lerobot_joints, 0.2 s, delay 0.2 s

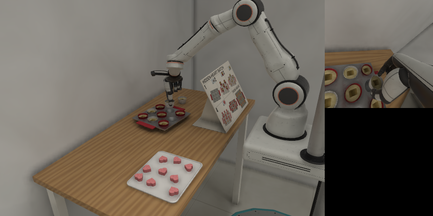R joints 3 27 103 -64 42 81, 691 -121 967, 0 0 -100, 59 -81 0, 32, tips 20 29 176, 21 102 178, 9 63 94, -14 59 84, -31 58 76. Torso joints 581. Base. Camera -13 1084 1558, 48 -77 -42, -86 -51 -4
{"j1.pos": 2.7, "j2.pos": 27.4, "j3.pos": 103.4, "j4.pos": -63.9, "j5.pos": 42.0, "j6.pos": 81.0, "grip.pos": 23, "thumb_x.pos": 20.3, "thumb_y.pos": 29.2, "thumb_z.pos": 176.4, "index_x.pos": 21.0, "index_y.pos": 101.7, "index_z.pos": 178.0, "middle_x.pos": 9.2, "middle_y.pos": 62.8, "middle_z.pos": 94.1, "ring_x.pos": -14.3, "ring_y.pos": 59.3, "ring_z.pos": 83.7, "little_x.pos": -31.0, "little_y.pos": 57.5, "little_z.pos": 76.2, "t1.pos": 580.7, "forward.pos": 0.0, "left.pos": 0.0, "turn_left.pos": 0.0}

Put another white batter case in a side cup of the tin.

{"j1.pos": 2.8, "j2.pos": 31.1, "j3.pos": 103.8, "j4.pos": -67.9, "j5.pos": 39.2, "j6.pos": 87.5, "grip.pos": 12, "thumb_x.pos": 20.3, "thumb_y.pos": 34.5, "thumb_z.pos": 175.5, "index_x.pos": 21.6, "index_y.pos": 95.9, "index_z.pos": 177.2, "middle_x.pos": 9.2, "middle_y.pos": 62.9, "middle_z.pos": 94.1, "ring_x.pos": -14.7, "ring_y.pos": 59.0, "ring_z.pos": 83.2, "little_x.pos": -30.5, "little_y.pos": 57.4, "little_z.pos": 76.2, "t1.pos": 580.7, "forward.pos": 0.0, "left.pos": 0.0, "turn_left.pos": 0.0}
